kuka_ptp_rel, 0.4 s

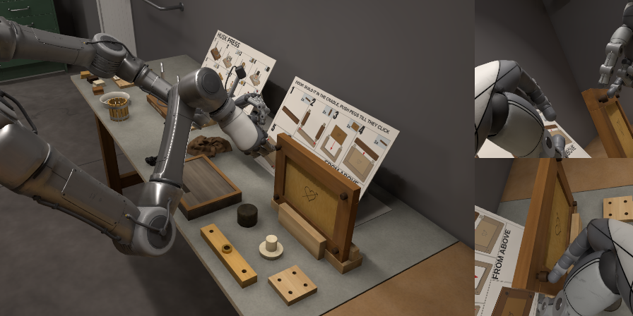R joints 34 8 -26 107 -12 -111 145, 690 -154 232, 74 30 -61, -3 -88 -47, 11, tips 15 31 135, 16 70 136, 7 47 80, -11 44 71. L joints 65 30 -95 55 42 53 50, 750 -30 196, 8 -87 -49, -29 45 -84, 9, tips 17 -33 122, 18 -69 124, 7 -47 80, -11 -43 71. Torso joints 830. Base. Camera 132 -954 791, 43 73 -53, 86 -51 0

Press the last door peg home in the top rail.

R: PTP_REL {A1 1.64, A2 0.20, A3 0.38, A4 -2.82, A5 1.03, A6 1.39, A7 0.41}
R: GRIP(10.9)
